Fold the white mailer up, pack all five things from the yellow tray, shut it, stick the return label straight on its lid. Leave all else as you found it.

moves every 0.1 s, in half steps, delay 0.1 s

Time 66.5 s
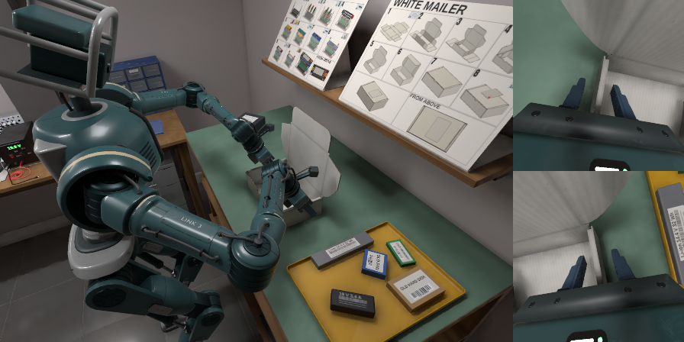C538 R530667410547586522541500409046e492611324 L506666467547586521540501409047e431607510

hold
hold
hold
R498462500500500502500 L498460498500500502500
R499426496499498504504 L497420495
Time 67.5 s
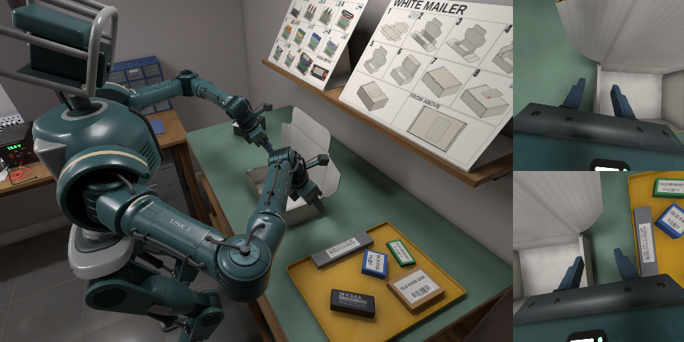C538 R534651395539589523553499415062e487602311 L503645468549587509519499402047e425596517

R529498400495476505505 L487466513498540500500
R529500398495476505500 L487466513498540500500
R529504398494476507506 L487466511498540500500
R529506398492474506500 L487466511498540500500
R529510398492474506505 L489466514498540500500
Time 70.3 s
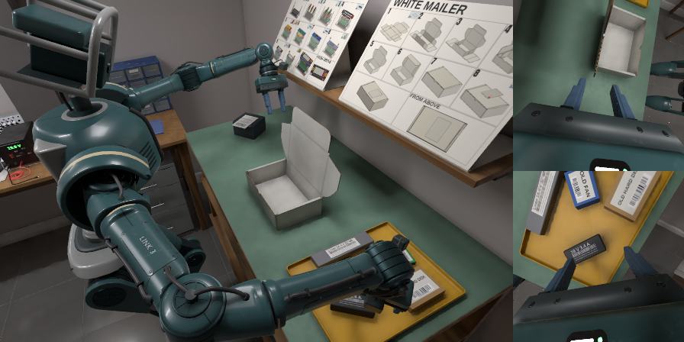C538 R553657330512596525590500456089e474599295 L510620491515585449409491459045e429591513

hold
B500500501
B499497510
B497491526
B495485545
R500500500 L500500498 B494481558
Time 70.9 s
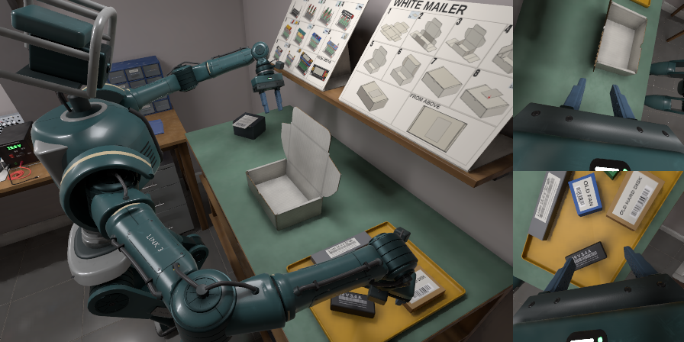C538 R559657340510596526593500464089e481599298 L502620497520585451413491451045e422591512

B494480564
B494480562
B495483553
B496487539
B498493521
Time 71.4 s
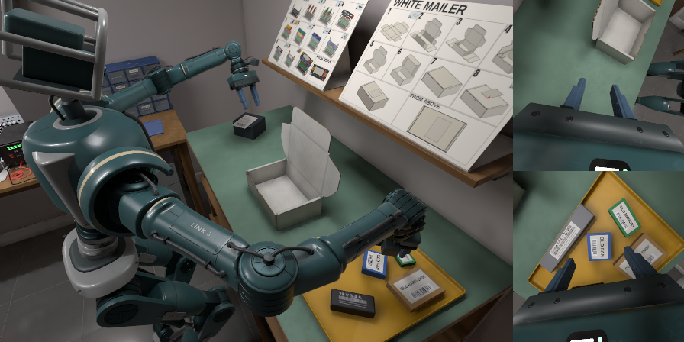C538 R569657364505596527598500482089e502599309 L483620508529585455424491435045e400591507

hold
hold
R500512498489508504497 B500500500
R499526496478514505493
R501532496474518508500
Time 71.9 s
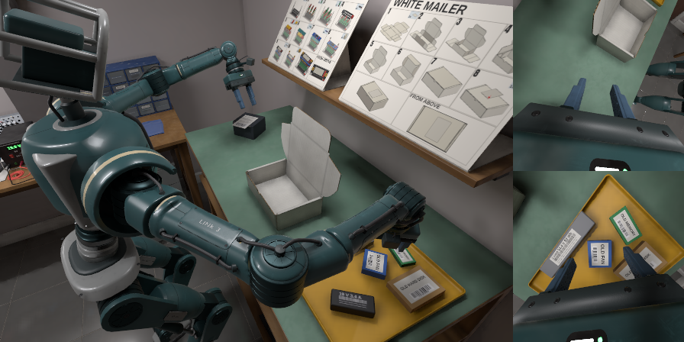C538 R569660365504598520597500477082e504599313 L483620508529585455424491435045e399591507

R501532494474518508500
R499538496476518507500
R499542496478514505500
R499546496487508503500
R500544498496504501503
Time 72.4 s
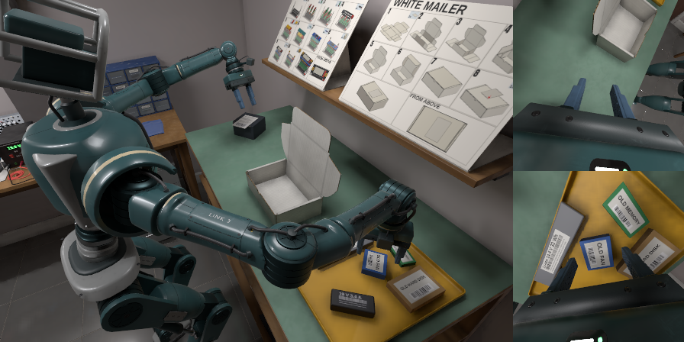C538 R569670364500600500593500465082e508602321 L483620508529585455424491435045e399591507

R500538498
R500528502500500500497
R500516500
R500506500
hold
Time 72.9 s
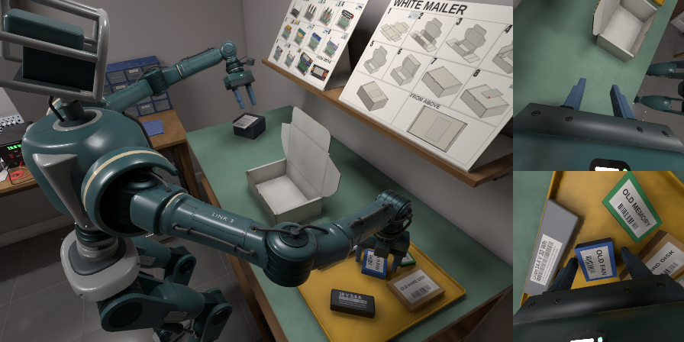C538 R569676363500600500593500464079e508605322 L483620508529585455424491435045e399591507

R500500500500500500470
hold
hold
hold
hold
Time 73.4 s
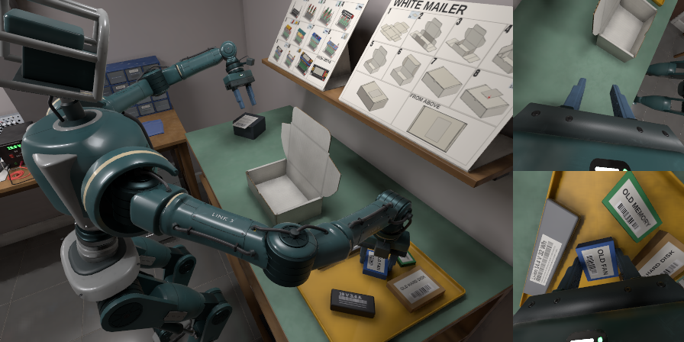C538 R569676363500600500593500464057e508605322 L483620508529585455424491435045e399591507

hold
R500496500
R500478500
R500456500
R500432500
R500424500
R500446500
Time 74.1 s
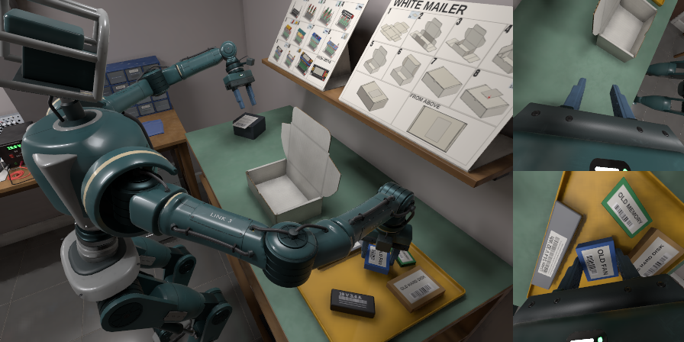C538 R569666363500600500593500464057e508601320 L483620508529585455424491435045e399591507

hold
hold
hold
R498500502
R493496505
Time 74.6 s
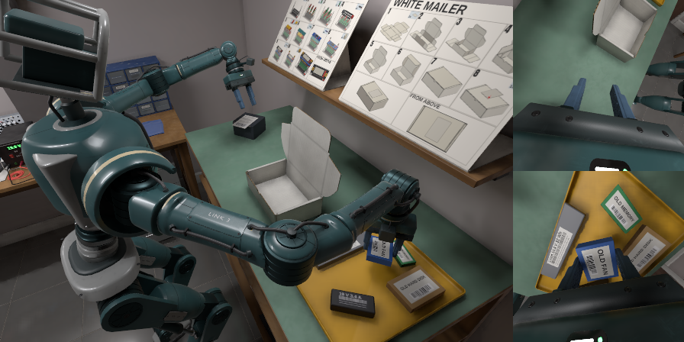C538 R569661363500600500593500464057e508600320 L483620508529585455424491435045e399591507

R460484516500506500500
R426472530500512500500e484482462
R404464542500516500500
R403464548502518502500
R411470560502520502500
